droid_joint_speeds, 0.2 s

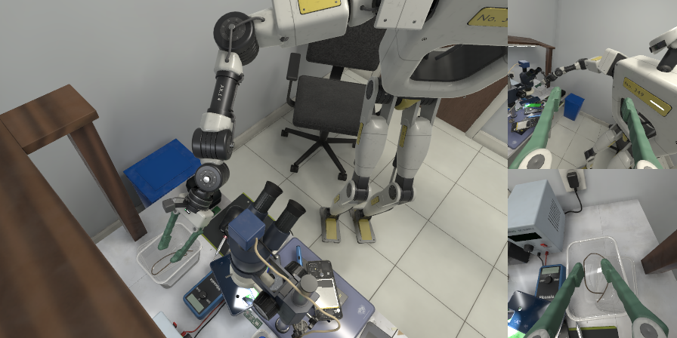R joints 31 74 -36 76 -19 -28 -72, 519 -823 115, 51 -46 -73, -67 -74 0, 36. L joints 93 35 -41 104 -64 53 -105, 416 48 634, -50 -85 -16, -87 48 12, 124. Torso joints 515. Camera 857 -642 960, -59 5 -81, 0 100 5

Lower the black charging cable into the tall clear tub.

[-0.24, 0.48, -0.02, 0.33, 0.19, 0.47, -0.10, 0.71, 0.00, 0.00, -0.01, -0.01, 0.00, 0.00, -0.01, 0.00, 0.000]
